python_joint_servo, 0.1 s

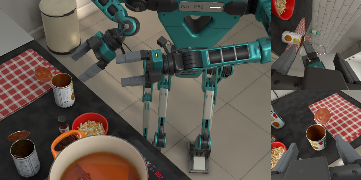R joints -18 131 22 138 73 -96 132, 363 -399 1052, 33 -75 -58, -92 -40 0, 94. L joints 101 6 -99 91 -43 0 -123, 427 -255 1104, 11 -98 -15, 6 -14 99, 94. Torso joints 148. Camera 1275 -188 1951, -67 -2 -74, -5 100 1
right.servo_j([-0.318, 2.294, 0.377, 2.408, 1.275, -1.671, 2.297])
right.gripper.move(0.094)
left.servo_j([1.769, 0.100, -1.734, 1.582, -0.752, 0.006, -2.144])
left.gripper.move(0.094)
torso.move(0.148)

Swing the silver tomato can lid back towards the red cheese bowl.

right.servo_j([-0.239, 2.331, 0.458, 2.390, 1.410, -1.712, 2.234])
left.servo_j([1.770, 0.100, -1.734, 1.582, -0.752, 0.006, -2.144])
